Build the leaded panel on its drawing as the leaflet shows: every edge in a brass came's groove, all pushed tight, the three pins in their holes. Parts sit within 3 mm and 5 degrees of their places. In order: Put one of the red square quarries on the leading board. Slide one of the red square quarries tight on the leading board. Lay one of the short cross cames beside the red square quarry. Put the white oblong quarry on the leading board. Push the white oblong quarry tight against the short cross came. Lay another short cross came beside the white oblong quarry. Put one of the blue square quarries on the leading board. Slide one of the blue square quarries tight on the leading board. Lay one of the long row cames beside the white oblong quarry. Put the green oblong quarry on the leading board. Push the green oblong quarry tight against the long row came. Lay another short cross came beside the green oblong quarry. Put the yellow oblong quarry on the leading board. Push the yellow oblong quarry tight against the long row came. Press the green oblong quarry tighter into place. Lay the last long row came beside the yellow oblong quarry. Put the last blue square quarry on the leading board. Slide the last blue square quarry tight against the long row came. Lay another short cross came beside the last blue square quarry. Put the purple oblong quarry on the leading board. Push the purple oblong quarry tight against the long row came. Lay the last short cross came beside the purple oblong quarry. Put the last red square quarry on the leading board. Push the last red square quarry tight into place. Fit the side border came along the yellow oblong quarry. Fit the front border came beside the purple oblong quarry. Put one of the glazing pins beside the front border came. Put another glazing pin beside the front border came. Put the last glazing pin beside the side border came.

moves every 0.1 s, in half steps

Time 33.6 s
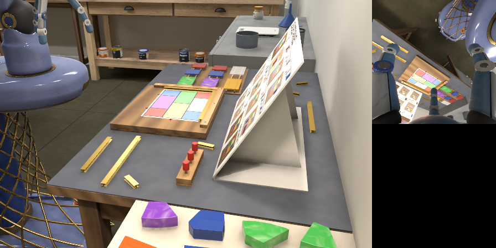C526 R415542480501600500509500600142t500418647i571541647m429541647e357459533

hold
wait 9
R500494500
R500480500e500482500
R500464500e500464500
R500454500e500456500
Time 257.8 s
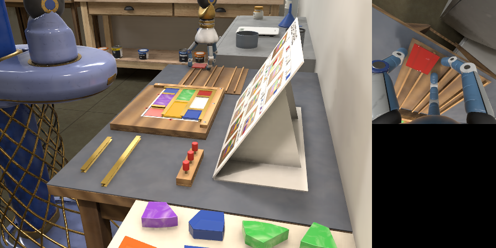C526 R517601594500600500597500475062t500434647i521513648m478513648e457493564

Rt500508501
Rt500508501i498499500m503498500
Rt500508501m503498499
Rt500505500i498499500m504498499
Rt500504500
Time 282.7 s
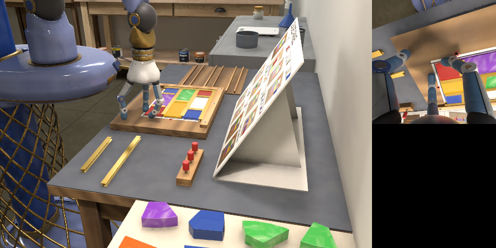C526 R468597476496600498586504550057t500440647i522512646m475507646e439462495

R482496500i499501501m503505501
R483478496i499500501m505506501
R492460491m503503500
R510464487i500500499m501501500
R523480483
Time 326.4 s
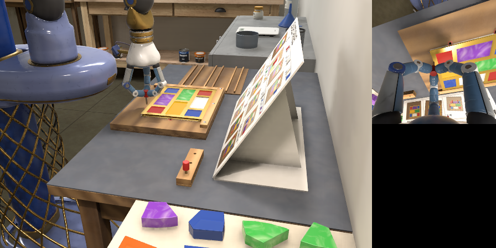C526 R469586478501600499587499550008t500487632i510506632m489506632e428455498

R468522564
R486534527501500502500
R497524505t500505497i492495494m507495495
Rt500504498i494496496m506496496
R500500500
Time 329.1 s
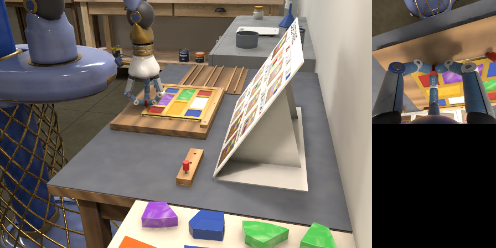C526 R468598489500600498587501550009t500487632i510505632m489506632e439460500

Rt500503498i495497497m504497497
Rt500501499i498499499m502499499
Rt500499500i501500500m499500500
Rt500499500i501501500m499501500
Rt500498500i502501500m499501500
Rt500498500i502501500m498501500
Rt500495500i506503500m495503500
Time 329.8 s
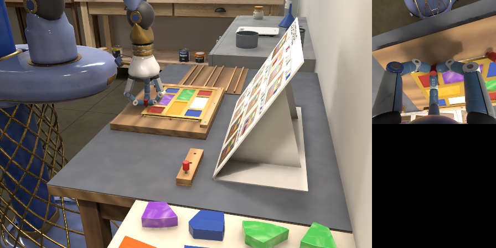C526 R468598489500600498587501550014t500484632i513507633m486507632e439460500

Rt500496500i505503500m496502500
hold
hold
Rm499501500
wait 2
R500484500t500499500i501501500
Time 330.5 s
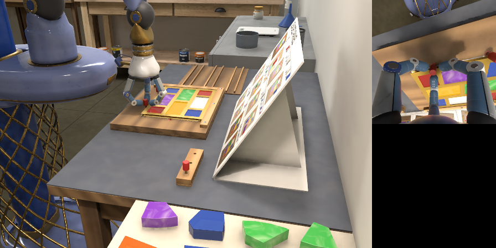C526 R468598489500600498587501550024t500480632i517509633m482510632e439460500

R502466496
R509462474500498500500
R520466446500494500500
R532480418501490502500
R540494398501488502500
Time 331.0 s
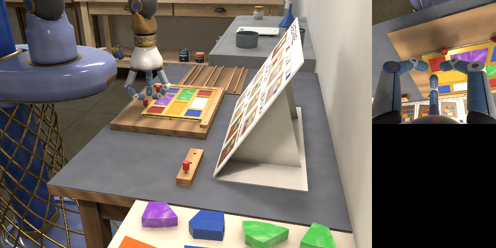C526 R472590478500600499584501554025t500479632i518510633m482510632e433458496

R543500390502486499500
R542500388500486497500
R540500390499486498500
R543500390499486498500
R543500390499488498500
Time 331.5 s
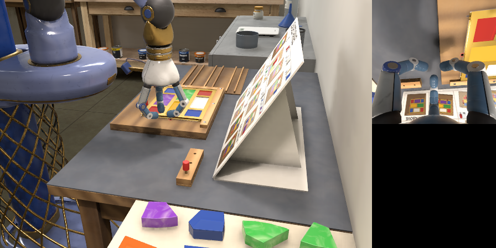C526 R484589447500600500576500565025t500479632i518510633m482510632e436469479

R542500388499488498500
R542500388499486498500
R543500390499486498500
R543500393499488498500
R539500401499488498500
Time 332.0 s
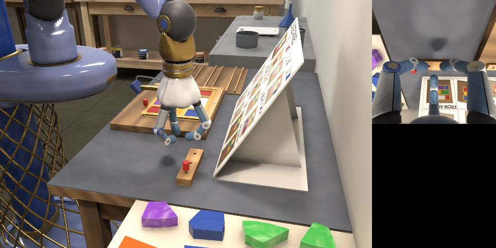C526 R495589416500600501568500574025t500479632i518510633m482510632e441488463

R530502424499492498500
R521502451499494498500
R512500477
hold
hold
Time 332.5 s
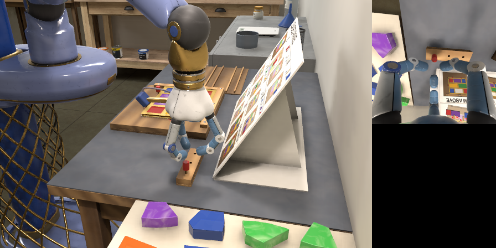C526 R499589404500600501564499577025t500479632i518510633m482510632e444501458

R494514502
R488528502
R488528502
R494526502
R498524501
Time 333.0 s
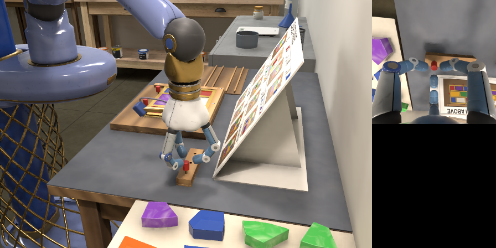C526 R497595405500600500564499577025t500479632i518510633m482510632e443501457

R500520500
R500510500
hold
hold
Rt500503501i498499500m502499501
Rt500505501i496498500m504498501
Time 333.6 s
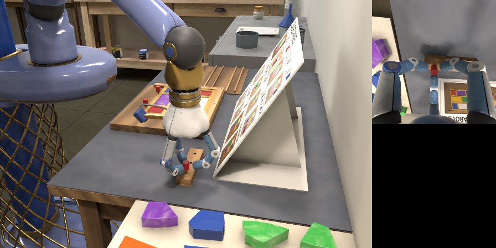C526 R497598405500600500564500577024t500480632i518510633m483510632e444503457

Rt500505500i496498500m504498500
Rt500505500i496497500m505497500
Rt500504500i496497500m505497500
Rt500504500i496497500m505497500
Rt500504500i495498500m502499500
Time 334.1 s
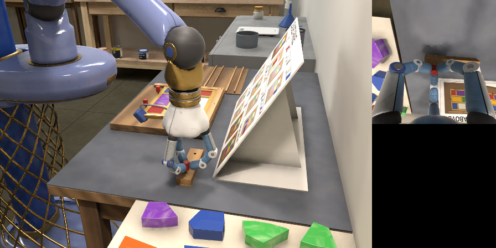C526 R497598405500600500564500577011t500487633i513507633m489507633e444503457

Rt500502498i496498497m504498497
Rt500504495i492496493m508495493
Rt500507493i489494490m512493490
Rt500507495i490495492m511494492
Ri491495494m510495493
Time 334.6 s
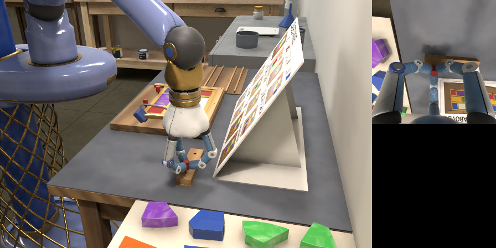C526 R497598405500600500564500577008t500488631i511506632m489506632e444503457

hold
hold
R500486500
R500472503
R496462511
R492462528
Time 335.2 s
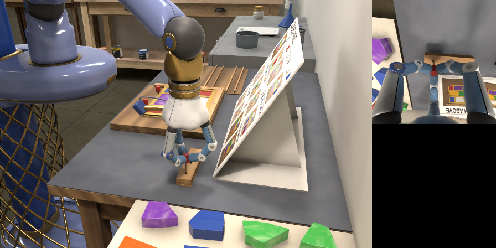C526 R497593406500600500564500577008t500488631i511506632m489506632e443499458

R488474566
R480490603
R476498620
R474498624
R476498623
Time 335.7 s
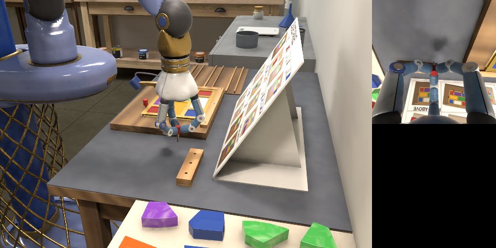C526 R492590432501600500564500577008t500488631i511506632m489506632e439478470

R476500623
R474500621
R478500613
R483504585
R489508552
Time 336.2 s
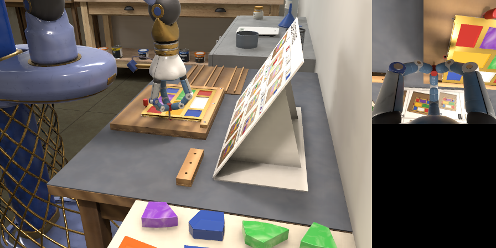C526 R486590463501600500564500577008t500488631i511506632m489506632e437466485

R495506522
R500502506
R501500502
hold
R501500502
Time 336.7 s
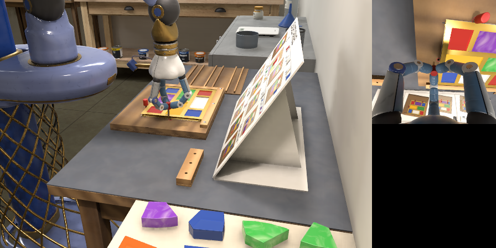C526 R486591466500600500564499577008t500488631i511506632m489506632e438466486

R502506509
R504510515t500506497i491494493m510494493
R506512513502500499500
R503512510
R501512504
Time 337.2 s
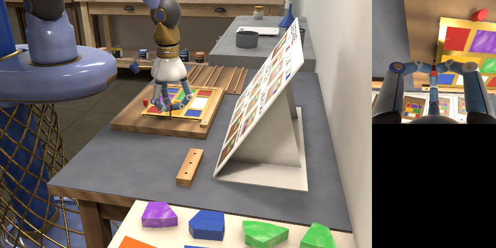C526 R487594469501600501564499577008t500487632i511506632m490506632e440467486

R500510500
hold
hold
hold
R501504502
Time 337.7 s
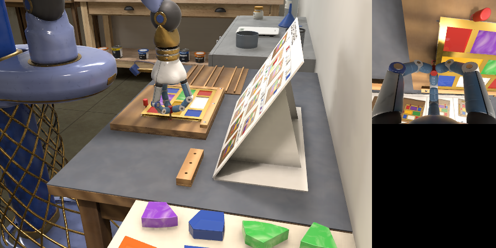C526 R487595469501600501564498577008t500487632i511506632m490506632e440468485

R501510502
R500514500
R500514500
R500508500
R500502500
